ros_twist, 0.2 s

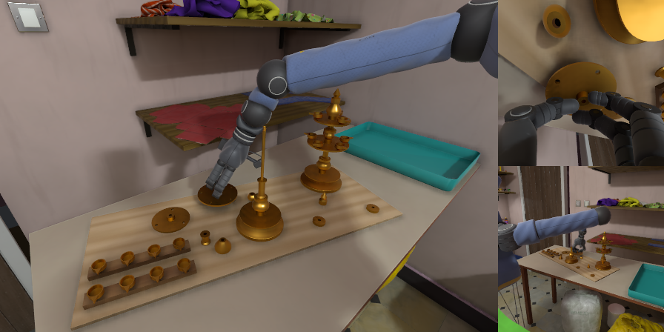R 850 -124 49, 21 39 -90, -68 72 15, 1, tips 0 -15 160, 15 20 162, -15 -3 155. Camera 282 136 478, 73 -48 -49, -55 -84 2

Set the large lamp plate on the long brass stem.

twist: {linear: {x: -0.033, y: -0.007, z: 0.147}, angular: {x: 0.01, y: 0.00, z: 0.22}}
gripper: {position: 0.000}
thumb: {thumb_x: 0.000, thumb_y: 0.000, thumb_z: 0.000}
index: {index_x: 0.000, index_y: 0.000, index_z: 0.000}
middle: {middle_x: 0.000, middle_y: 0.000, middle_z: 0.000}
